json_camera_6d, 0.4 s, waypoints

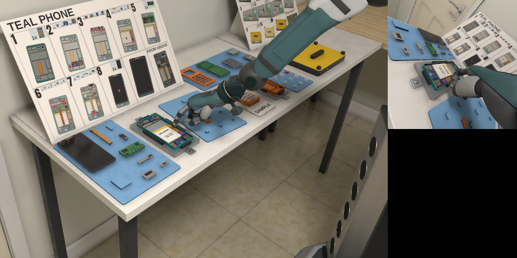R 5 -5 1179, -18 78 60, -93 -33 15, 0, tips 33 78 94, 29 105 123, 5 41 64. Base. Camera 1507, 7 -81 -58
{"arm": {"position": [0.005, -0.005, 1.179], "rotation": [-0.314, 0.533, -0.786, -0.932, -0.332, 0.147], "gripper": 0.000, "thumb": [0.033, 0.078, 0.094], "index": [0.029, 0.105, 0.123], "middle": [0.005, 0.041, 0.064]}, "base": [0.000, 0.000, 0.000]}

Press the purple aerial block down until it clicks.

{"arm": {"position": [0.013, -0.001, 1.173], "rotation": [-0.314, 0.533, -0.786, -0.932, -0.331, 0.148], "gripper": 0.000, "thumb": [0.032, 0.078, 0.094], "index": [0.029, 0.108, 0.122], "middle": [0.005, 0.040, 0.064]}, "base": [0.000, 0.000, -0.001]}
